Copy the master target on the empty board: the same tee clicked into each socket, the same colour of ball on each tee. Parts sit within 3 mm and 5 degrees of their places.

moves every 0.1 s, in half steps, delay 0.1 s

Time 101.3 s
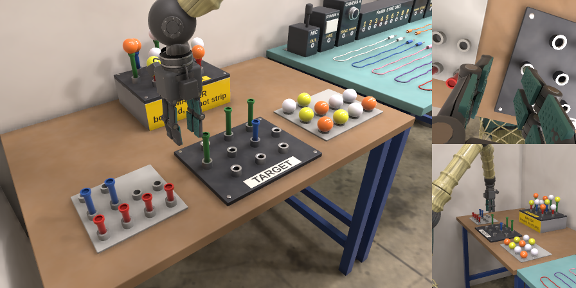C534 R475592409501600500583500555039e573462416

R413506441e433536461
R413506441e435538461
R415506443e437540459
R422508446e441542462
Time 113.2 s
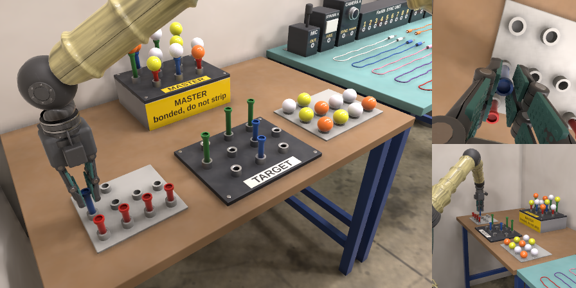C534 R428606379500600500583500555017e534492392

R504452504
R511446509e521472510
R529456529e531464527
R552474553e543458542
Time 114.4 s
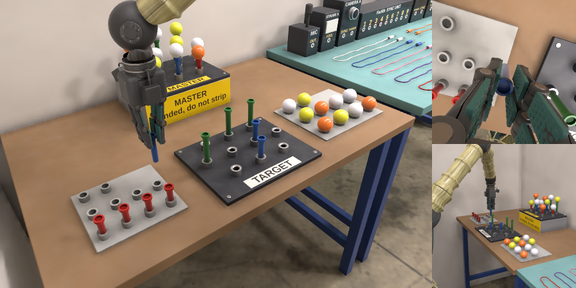C534 R461593411499600500583501555017e561471414

R572498572e557480546
R570500571e557484544
R566502565e553488538
R557504556e546490533
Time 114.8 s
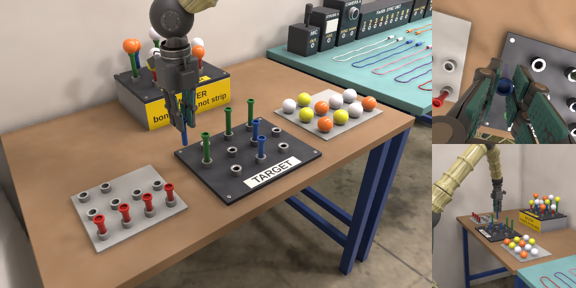C534 R477593426499600499583501555017e574466423

R545508545e533494525
R534510534e522498520
R521512522e511502513
R511512511
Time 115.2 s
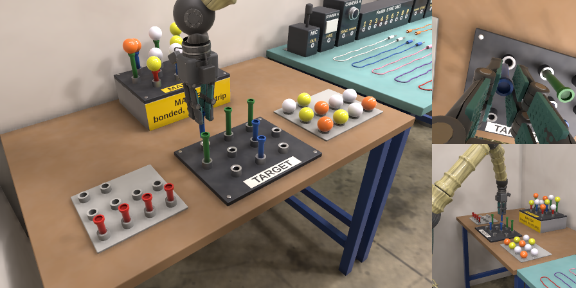C534 R486595435500600499583501555017e582465430

hold
hold
hold
hold
hold
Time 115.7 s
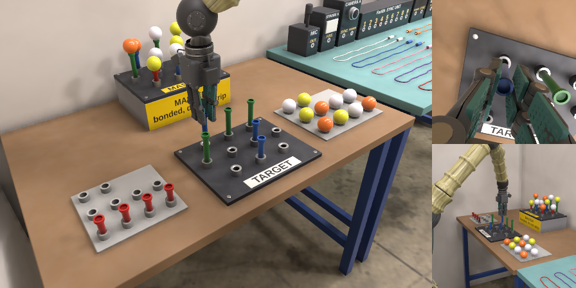C534 R487596436500600500583500555017e583465430

R498500498
hold
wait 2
R500510500
R500520500
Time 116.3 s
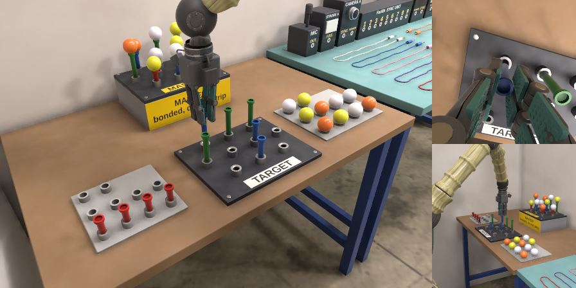C534 R487596436500600500583500555017e582465430

R500530500
R500532500
R500532500
R500530500
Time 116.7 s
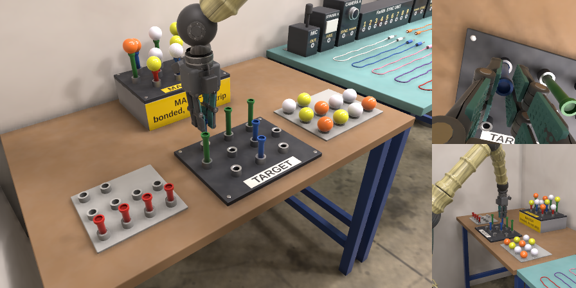C534 R487602436500600500583500555017e580468431

R500524500
R502522500
R500518500e494510505
R500514500e498506504
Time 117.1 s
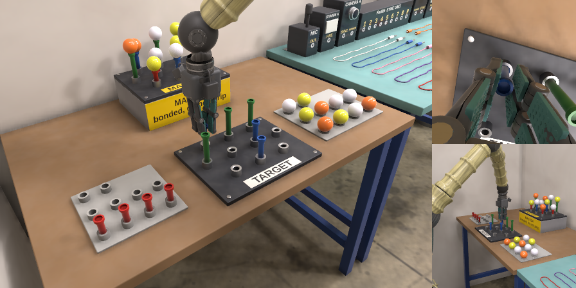C534 R487605436500600500583501555017e578469431

R500504500e500502502
R500496500e502498500
R500494500e502498500
Re502498500
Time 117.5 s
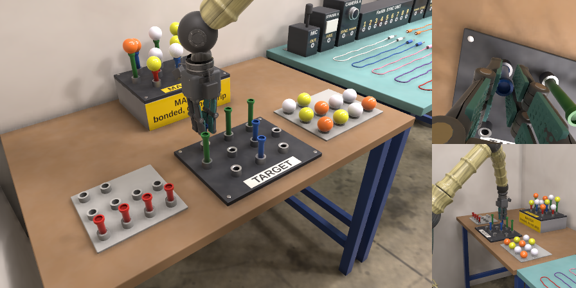C534 R487605436500600500583500555017e579469431

hold
hold
R500498500500500500511
R500500500500500500522
hold
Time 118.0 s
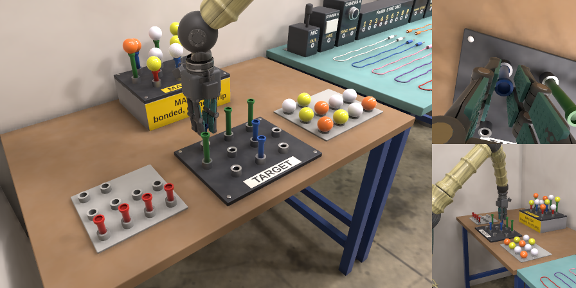C534 R487604436500600500583500555029e579469431

hold
hold
R500498498
R500482498
R500464498
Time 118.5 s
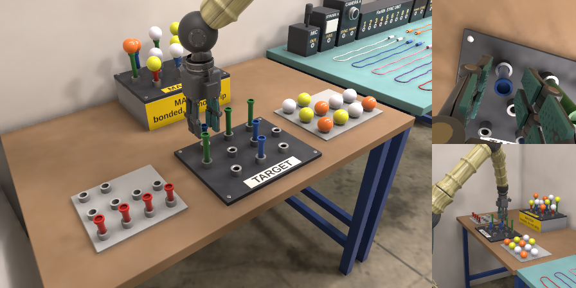C534 R487605436500600500583500555039e579469431

R497442490
R493434477e520472482
R482450446e501476470
R471474417e475484454
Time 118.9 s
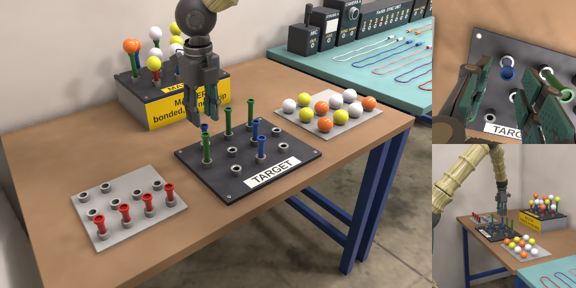C534 R486594434500600500583501555039e583464429

R463498399e458492444
R464512395e451498443
R466520395e450504445
R465522397500500500500e450508445
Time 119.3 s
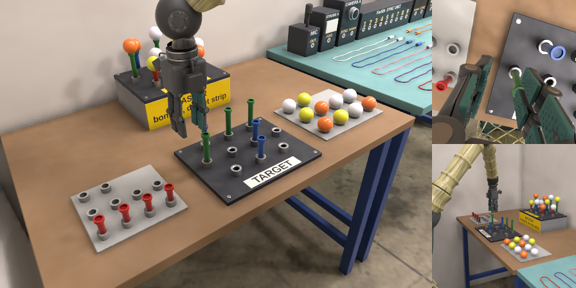C534 R478592414500600500583500555039e575461418

R465524401e450512447
R470528413
R477532434
R485532455
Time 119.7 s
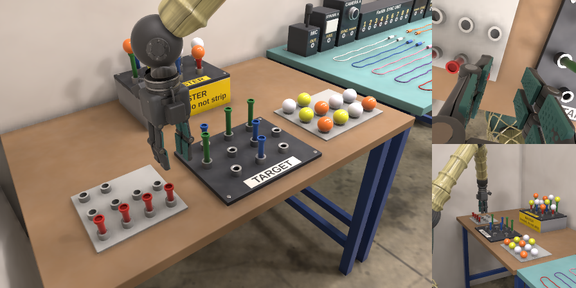C534 R471597393500600500583500555039e564463406

R491526475
R497518488
R500510498
R500504500
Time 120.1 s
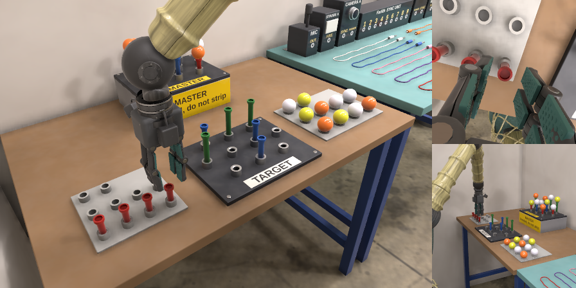C534 R469603387500600500583500555039e559466401

hold
hold
R500510500
R500524502
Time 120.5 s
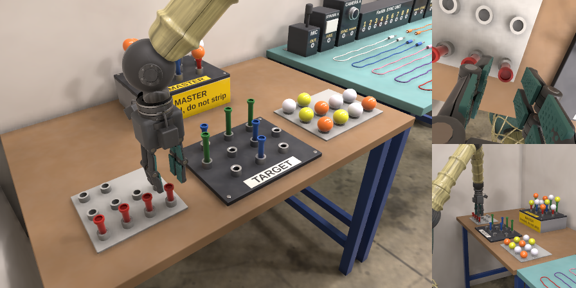C534 R468603386500600500583500555039e558466401

R500532502
R500534502
R502526500e489514505
R502516500
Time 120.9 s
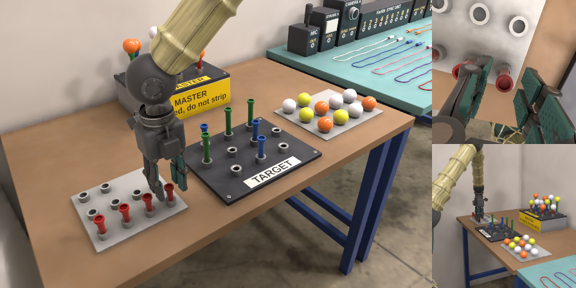C534 R469610387500600500583500555039e556469401

hold
hold
R500500498500500500461
hold
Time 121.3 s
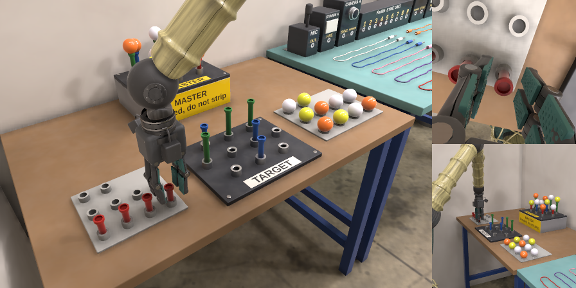C534 R469611387500600500583500555039e555470402

R500500500
hold
hold
hold
R500482500
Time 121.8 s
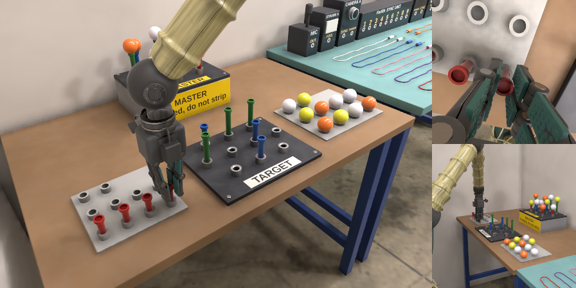C534 R469612387500600500583500555017e555470402

R500464500
R504440504
R513428513
R536432534e559460528
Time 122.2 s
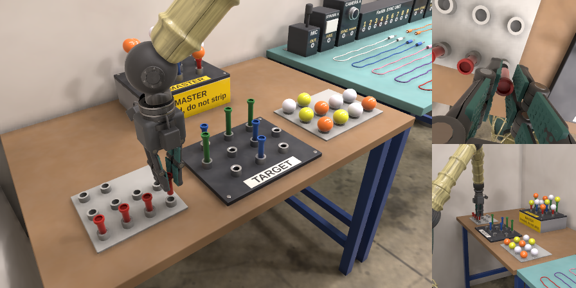C534 R469602388500600500583500555017e558467402

R558450556e569462543
R572468570e572466548
R577480574e572472546
R579486574e571476544
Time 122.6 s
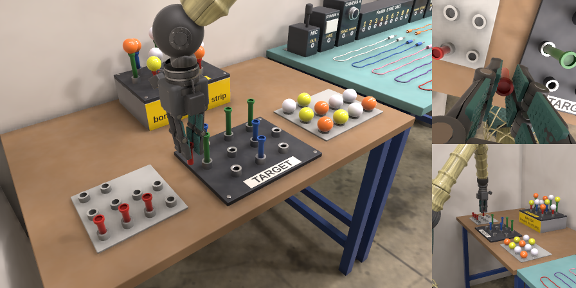C534 R482593400499600500583501555017e573458409

R579490576e571480544
R579490576e571482544
R579490576e573486542
R579488576e575486538
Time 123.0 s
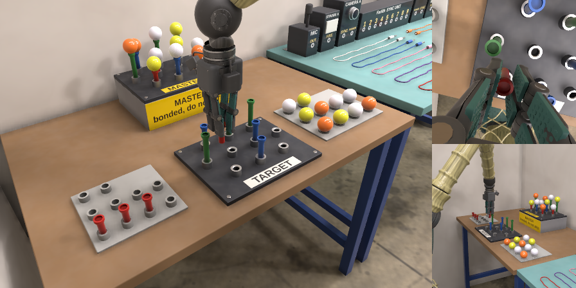C534 R500590415500600499583501555017e589454419

R579490576e577490538
R577490576e576492536
R577492576e576496536
R577498574e574500534
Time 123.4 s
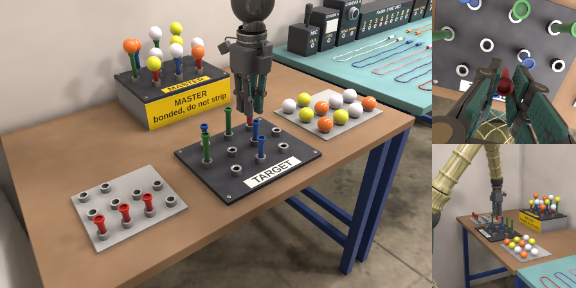C534 R517588432500600499583501555017e606452428

R576510572e566504533
R565530563e543510529
R550546549e519516528
R530552531e494516521
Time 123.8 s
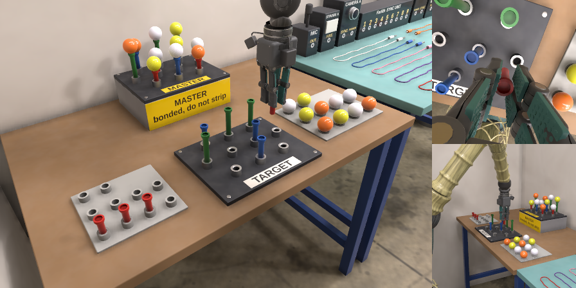C534 R532592446499600499583501555017e621453435

R516548514e481514512
R507534505e481510506
R502522502e486506504
Re492502501
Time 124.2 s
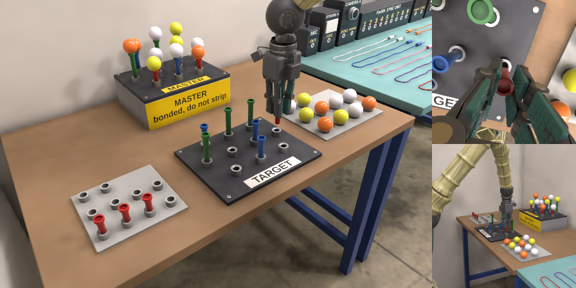C534 R536601449500600499583500555017e619456439

R498502498
hold
hold
R498510498
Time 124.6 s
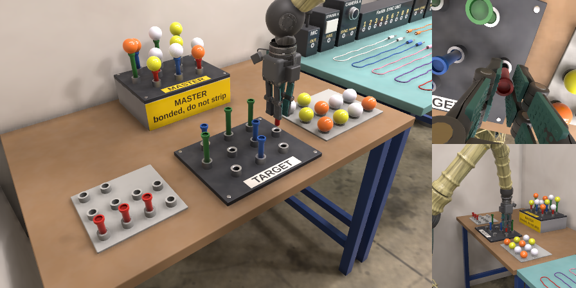C534 R535602449500600500583500555017e617456439

R498520498
R498528498
R500532500e481514508
R500532500e481514508
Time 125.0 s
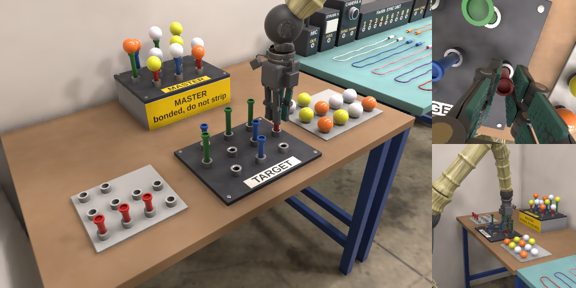C534 R535607448500600500583500555017e614457440

R500532500e481514508
R500524500e482510504
R500522500e484508504
R500520500e488508503
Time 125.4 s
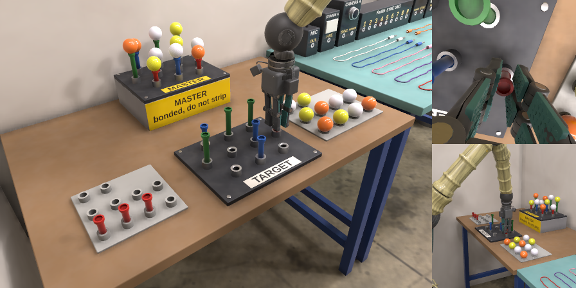C534 R535610449500600500583500555017e611459441

R500514500e494506503
R500506500e500502502
R500498500e504498500
R500496500e504498500
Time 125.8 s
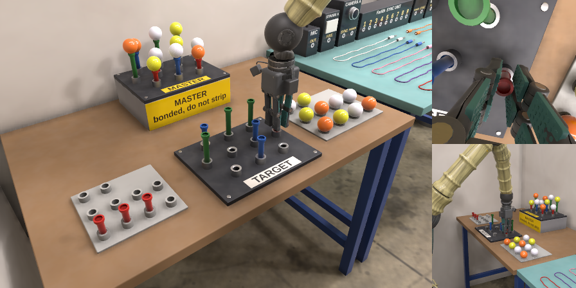C534 R535610449500600500583500555017e612459441

Re502498500
hold
R500496500
R500496500500500500511
R500498500
R500500502500498500521
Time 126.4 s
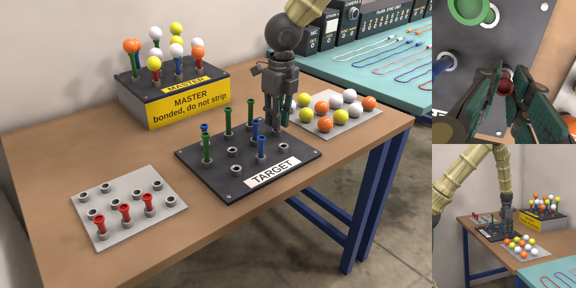C534 R535610448500600500583500555019e612459441

hold
R500502498
hold
R500496498
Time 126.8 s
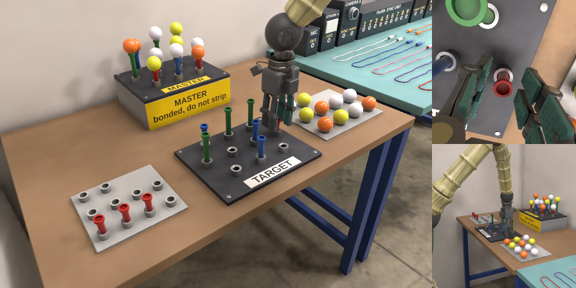C534 R535610449500600499583500556040e612459441

R500484500
R498466498
R493438493e535478486
R484418484e540472479
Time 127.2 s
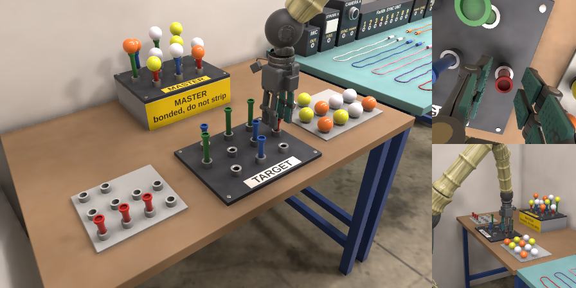C534 R535607449500600500583500556040e614458440

R466422466e515474472
R446440448e482480466
R430466435e452488465
R424486430e436496465
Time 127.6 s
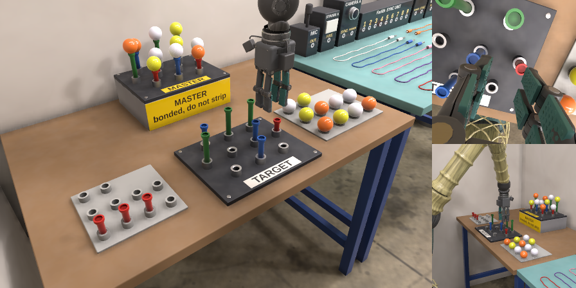C534 R528591442500600500583500556040e617452434

R424498428e426502466
R424504428e424506466
R421508426e424510466
R419508426e426514464
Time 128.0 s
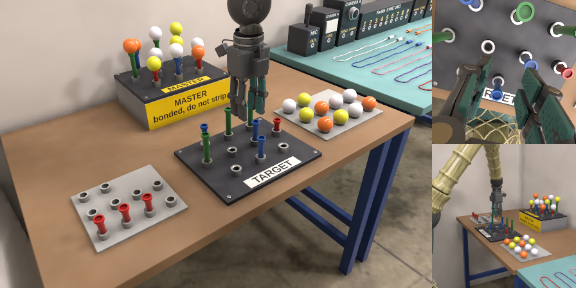C534 R511590427500600500583500556040e602452426

R421508426e427514462
R422506428e429516462
R424508428e431518461
R424508428e433520459
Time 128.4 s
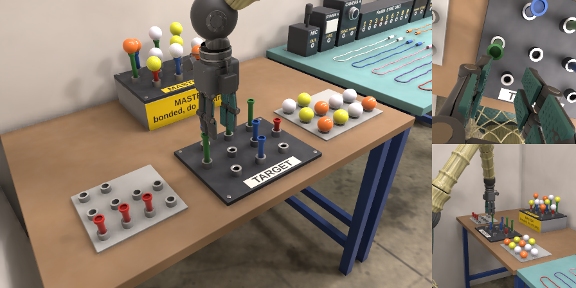C534 R494591412501600500583500556040e585455417

R424508428e433522457
R421506426e435526457
R424510428e435528457
R426514430e437532457
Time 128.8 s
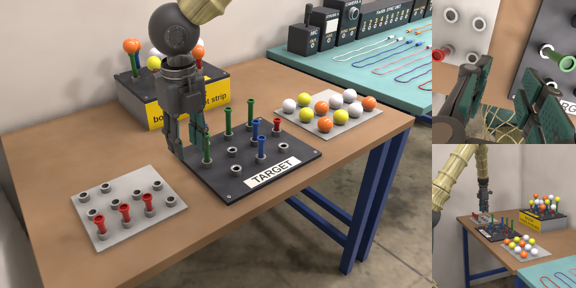C534 R477593397500600500583500556040e570460408

R433520437e441534462
R442526446e448534468
R460530462e457530475
R475534477e468526483
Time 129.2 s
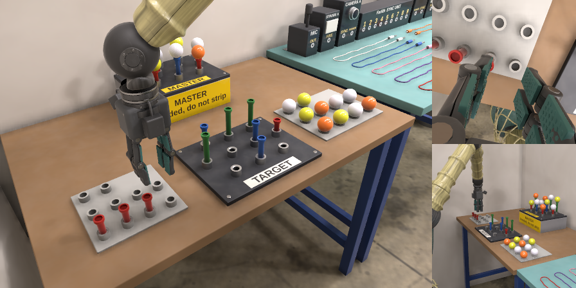C534 R462597383501600500583500556040e557467400

R487528489e479518492
R496518496e488510497
R500508500e496504500
Re500502502
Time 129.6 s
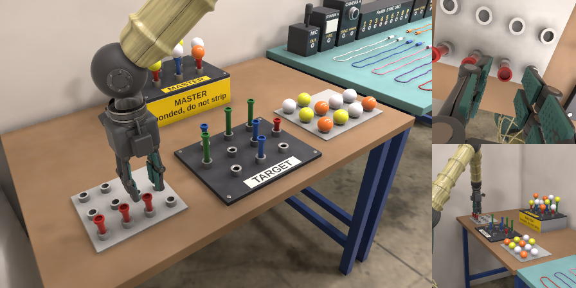C534 R458603380500600500583500556040e552471397

R500500500
hold
R500502500
R502512500
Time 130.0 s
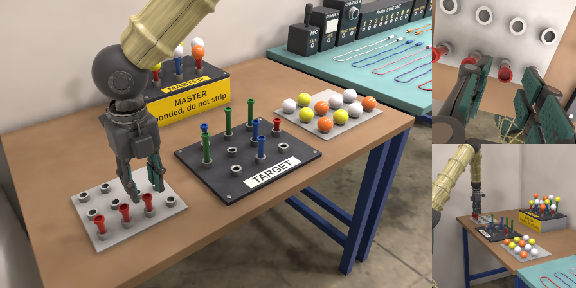C534 R458603380500600500583500556040e552471397

R502524500
R500532500
R500534502
R502526500
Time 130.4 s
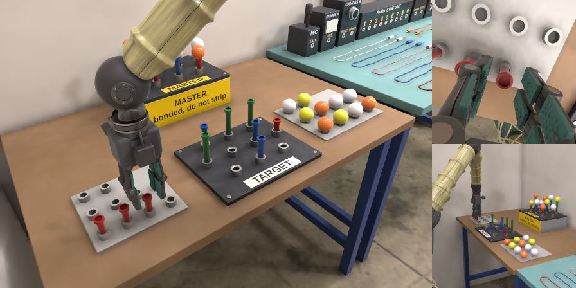C534 R458609380500600500583500556040e550473397

R502516500
R500506500
hold
R500500498500500500460
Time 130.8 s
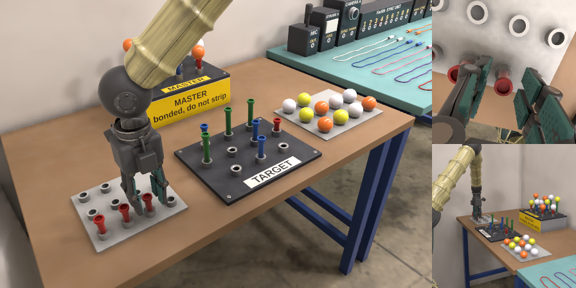C534 R458612380500600500583500556040e548475397

hold
hold
hold
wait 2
R500484500
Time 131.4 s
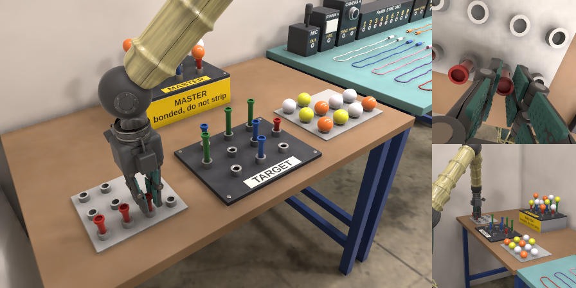C534 R458612380500600500583500556017e548475397

R502464502
R511438507e531468511
R526424515e546456517
R550430533e561450527
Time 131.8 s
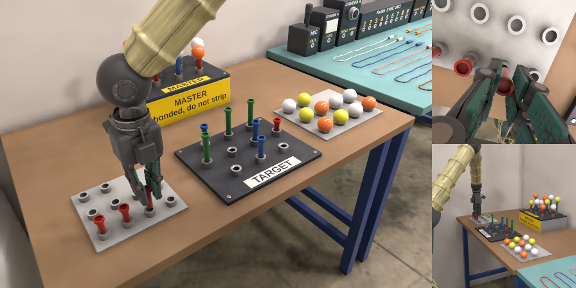C534 R459605380500600500583500556017e552471398

R574450546e570450534
R585468557e573456540
R589480561e573462540
R589488561e571466538
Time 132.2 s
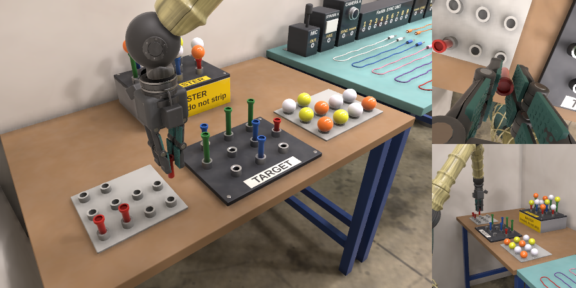C534 R473593389499600500583501556017e567460404

R589490561e573468538
R591490560e575472538
R591490560e576474536
R591490560e578476534
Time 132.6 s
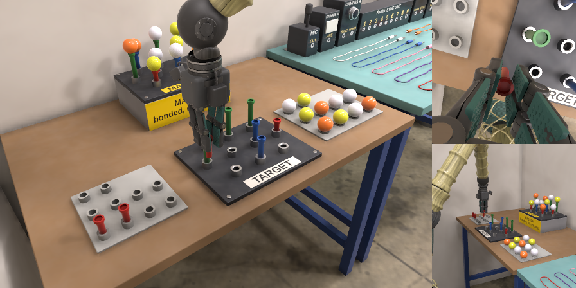C534 R493590402499600499583501556017e584453413

R591490560e580480533
R589490561e582482531
R589492561e582484529
R591500560e578490530
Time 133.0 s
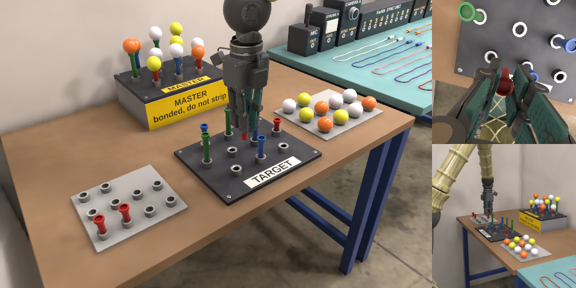C534 R513588414499600499583501556017e602448420

R587510557e570494529
R574528550e545502525
R559546540e516508520
R535552524e492512515
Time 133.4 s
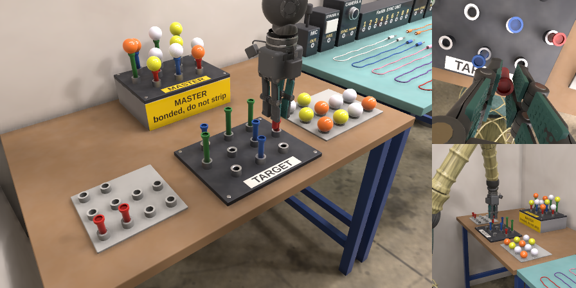C534 R531590426499600499583501556017e617447426

R517548512e477512509
R509536505e476510503
R502522502502500500500e482506500
R500510500
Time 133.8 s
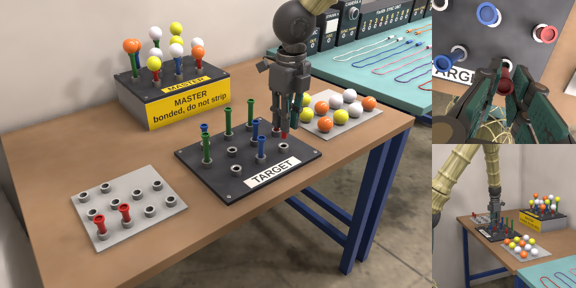C534 R537601430500600499583500556017e614450429

hold
hold
hold
R500508498
R500520496
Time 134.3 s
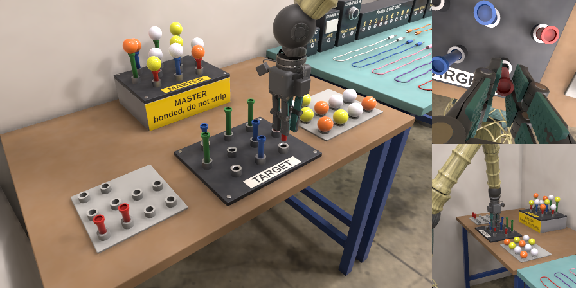C534 R537602430500600500583500556017e613450429

R500528498
R498532500
R500532500
R500530500
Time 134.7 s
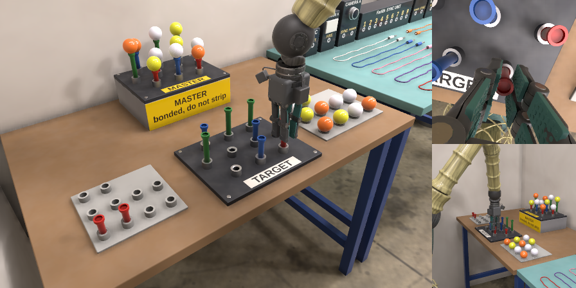C534 R537607429500600500583500556017e607452429

R500522500
R500522498
R500518500e489510507
R500514500e497508508
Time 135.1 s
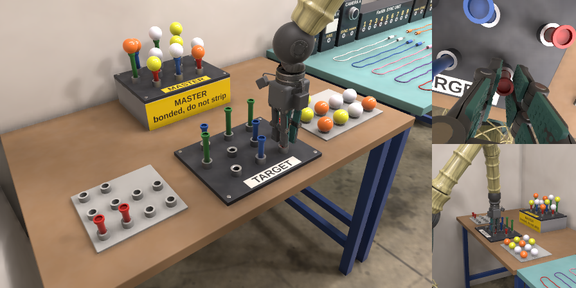C534 R537610429500600500583500556017e604453429

R500504498
R500496498
R500494498
hold
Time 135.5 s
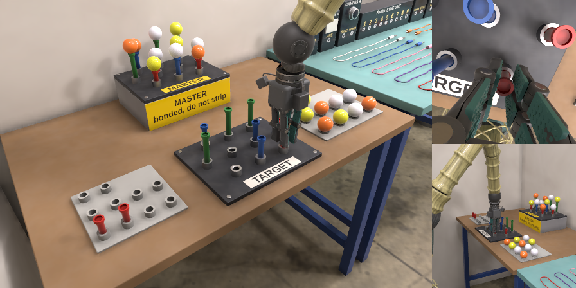C534 R537610429500600500583500556017e606453429

hold
R500498498500500500511
R500500498500500500522
hold
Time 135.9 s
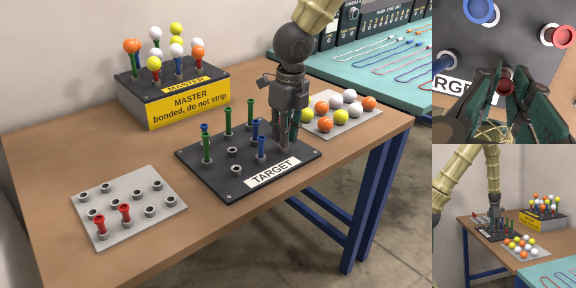C534 R537610429500600500583500556028e606453429

hold
hold
R500498500
R500484500
R498468500
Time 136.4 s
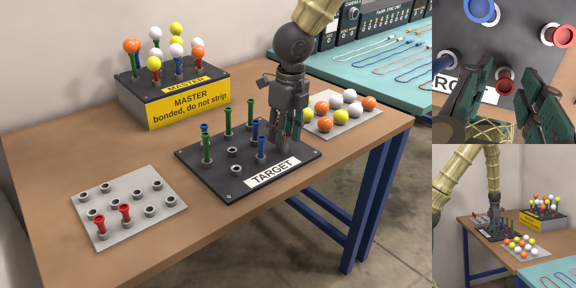C534 R537610429500600500583500556039e606453429

R496446496
R487434489e544482493
R461440472e513488487
R435460457e472494479
